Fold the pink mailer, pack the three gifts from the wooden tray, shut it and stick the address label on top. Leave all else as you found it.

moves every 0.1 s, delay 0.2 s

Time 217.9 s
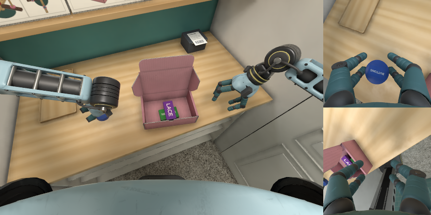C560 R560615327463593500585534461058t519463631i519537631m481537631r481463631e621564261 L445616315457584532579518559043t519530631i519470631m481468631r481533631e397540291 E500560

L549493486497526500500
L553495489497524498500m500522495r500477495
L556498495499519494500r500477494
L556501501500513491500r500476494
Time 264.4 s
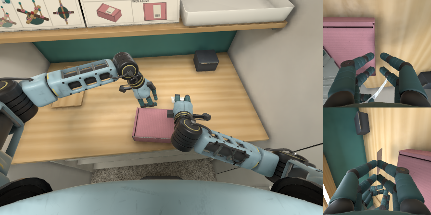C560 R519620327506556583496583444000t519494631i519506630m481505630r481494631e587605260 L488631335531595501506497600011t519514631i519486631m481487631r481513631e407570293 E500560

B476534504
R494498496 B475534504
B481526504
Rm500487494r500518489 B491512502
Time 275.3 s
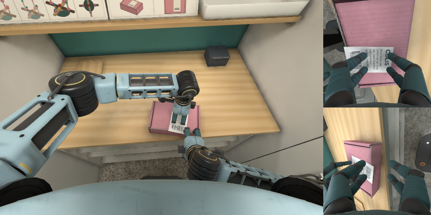C560 R527636293504582557494557418049t519468631i519533631m481532631r481468631e597603244 L519640322501600504521496598044t519530631i519470631m481470631r481530631e446571302 E500560

hold
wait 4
L499500499
L499501499
L499501500
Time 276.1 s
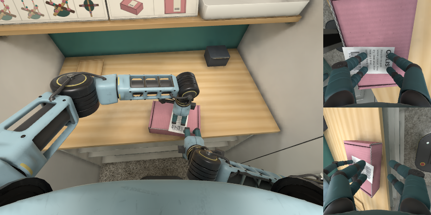C560 R527636293504582557494557418049t519468631i519533631m481532631r481468631e598603244 L519640322501600504521496598044t519530631i519470631m481470631r481530631e446572302 E500560

L500501501
L499501502500499500500
L499501503500498500500
L499501505501497500500
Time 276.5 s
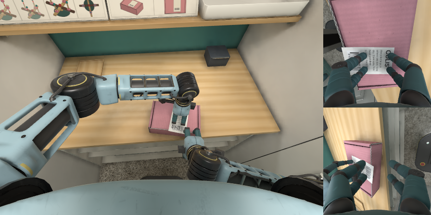C560 R527636293504582557494557418049t519468631i519533631m481532631r481468631e598603244 L519641323501600503520497598044t519530631i519470631m481469631r481530631e446572302 E500560

L499500506501497500500
L499500507501497500500
L499500507
L500500507500497500500m500502500
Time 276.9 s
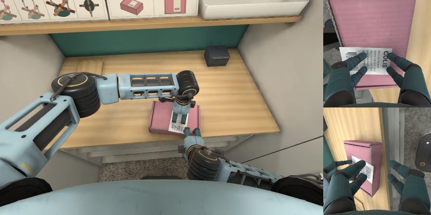C560 R527636293504582557494557418049t519468631i519533631m481532631r481468631e598603244 L519641325500600503517497599044t519530631i519469631m481469631r481530631e447572302 E500560

L500500506501497500500
L500500506501497500500
L499500505
L499500504501498500500m500503500
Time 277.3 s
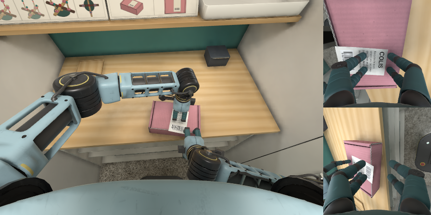C560 R527636293504582557494557418049t519468631i519533631m481532631r481468631e598603244 L519641327500600503514497599044t519530631i519470631m481469631r481530631e448571302 E500560

hold
hold
hold
Rt500506500i500494500m500494500r500506500 L498494500500500499500m500503500
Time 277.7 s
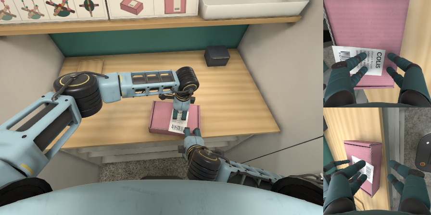C560 R527636293504582557494557418049t519468631i519533631m481532631r481468631e598603244 L519640328500600504512496599044t519530631i519470631m481469631r481530631e448571302 E500560

Rt500501500i500498500m500497499r500502500 L495489499500500498500
Rt500506499i500491499m500491498r500509499 L483487496499500493500m500501500
R498500499t500505500i500495500m500495500r500505500 L471491492499500487500m500499500
R493502502500501500500m500496500r500505500 L462493489498500483500
R488505506500502500500t500504501i500496501m500497501r500504501 L459495488498500482500
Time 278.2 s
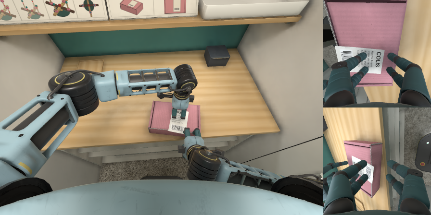C560 R527636293504582557494557418036t519474631i519526630m481525630r481474631e597603244 L514637327508600503512496599044t519530631i519470631m481472631r481530631e438571302 E500560

R483507510t500504500i500496500m500496500r500504500 L461499489498500485500m500499500
R481509512500502500500t500502499 L466505490498500488500
R481509514501502500500t500508498i500489497m500489497r500511497 L476510493
R483509514501503500500t500503499i500496499m500496499r500504499 L486513495499500497500
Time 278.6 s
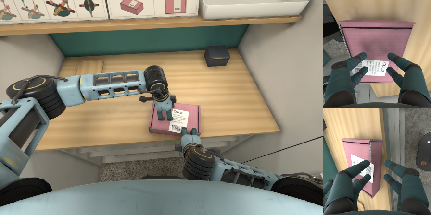C560 R522639297506582557492557418028t519478631i519522631m481522631r481478631e592607246 L502637323527596501511496599044t519530631i519470631m481471631r481530631e416573297 E500560

R489508514t500506498i500490497m500491497r500510497 L494512497
R495507514t500497501i500504501m500504501r500495501 L498510499
R500505513i500505502m500505502
R501503512
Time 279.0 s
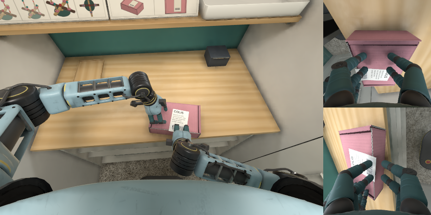C560 R518642302507582557490558419015t519483629i519515629m481515629r481486629e586609249 L498640323530595501511496599043t519530631i519470631m481470631r481530631e412575294 E500560

R501501510t500498501r500497501 Li500499501
R501500508
hold
hold
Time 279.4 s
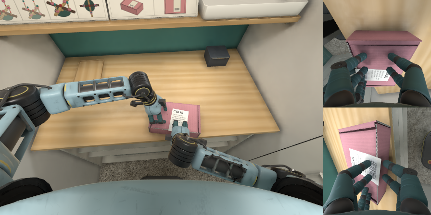C560 R518643306507582557490558419025t519479631i519520631m481520631r481479631e586609251 L498640323529596501511496599044t519530631i519470630m481470631r481530631e412575295 E500560

hold
Lt500500501i500499502
hold
R499500500
R499500501
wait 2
Lt500501500
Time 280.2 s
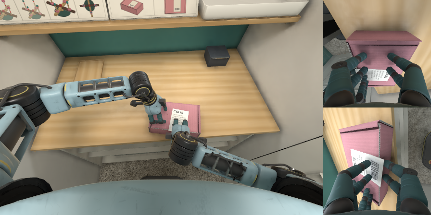C560 R518643307507582557490558419025t519479631i519521631m481520631r481479631e586609252 L498640323529596500511496599043t518530631i519470631m481470631r481530631e412575295 E500560

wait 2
R499499500
R499497501
R500495501 Li500498501
R500495502
R500494502500501500500
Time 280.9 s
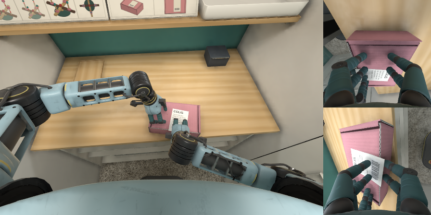C560 R518642307507582557490558419025t519479631i519521631m481520631r481479631e585609252 L498640323529596500511497599043t518530631i519470631m481470631r481530631e412575295 E500560

R500494501
R500494501500502500500 Lt501501501
R500494501500502500500
R500495502500503500500
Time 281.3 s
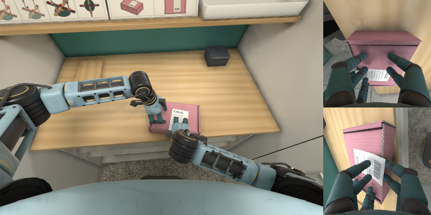C560 R518640307507582557489558419026t519479631i519521631m481520631r481479631e585609252 L498640323529596500511497599043t518530631i519470631m481470631r481530631e412575295 E500560

R500495503500504500500
R500496504500504500500
R500497504500505499500 Li500497502
R500498504500504499500
